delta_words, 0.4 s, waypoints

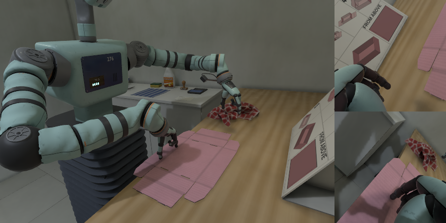R -21 365 601, 1 100 2, 61 -2 79, 53, tips 15 -7 102, 13 81 105, 5 37 62. L 240 283 749, -2 100 2, -54 -3 84, 46, tips 13 1 103, 12 -79 105, 5 -37 62. Base. Camera 376, -3 34 94, 100 8 0

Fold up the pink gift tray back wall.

R left 5 up 6 near 2 ccw 1 close 5t501501500i501493501m500500500 L left 26 down 22 near 90 tipaway 4 ccw 2 tipleft 3 close 18t500489491i501511489m500500499 B500500500
